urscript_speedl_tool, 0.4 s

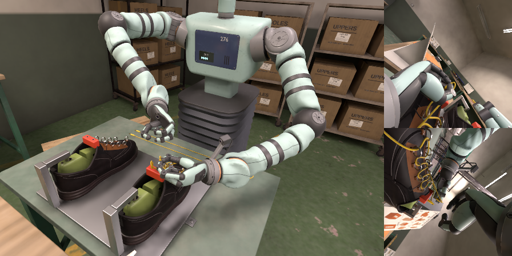R -83 296 441, -41 14 -90, 90 -9 -42, 6, tips 15 26 91, 15 52 92, 6 36 63. L -57 314 382, -94 -21 28, 28 2 96, 0, tips 15 -31 91, 16 -44 92, 6 -38 53. Base. Camera 491, 3 50 86, 100 -6 0

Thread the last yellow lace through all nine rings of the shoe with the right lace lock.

speedl(in_tool([0.000, 0.000, 0.000, 0.00, 0.00, 0.00]), a=5) # right
rq_move(237) # right
set_thumb([0.000, 0.000, 0.000]) # right
set_index([0.000, 0.000, 0.000]) # right
set_middle([0.000, 0.000, 0.000]) # right
speedl(in_tool([-0.016, 0.003, -0.001, 0.01, 0.01, -0.05]), a=5) # left
rq_move(254) # left
set_thumb([0.000, 0.000, 0.000]) # left
set_index([0.000, 0.000, 0.000]) # left
set_middle([0.000, 0.000, 0.000]) # left
set_base([0.000, 0.000, 0.000])
